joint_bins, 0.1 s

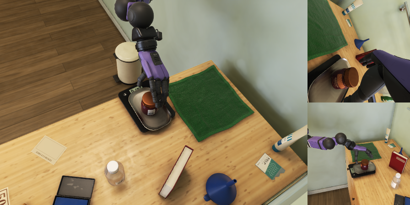R joints 45 5 108 -51 -58 -8, 450 -248 104, 21 -37 -91, 97 23 13, 93, tips 15 -10 122, 22 103 119, 4 105 123, -13 105 120, -29 102 98. Torso joints 366. Base. Camera 780 -470 673, -44 31 -84, 49 87 7

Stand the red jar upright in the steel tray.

134 117 141 127 136 135 255 128 128 128 128 128 128 128 128 128 128 128 128 128 128 128 128 128 128 128
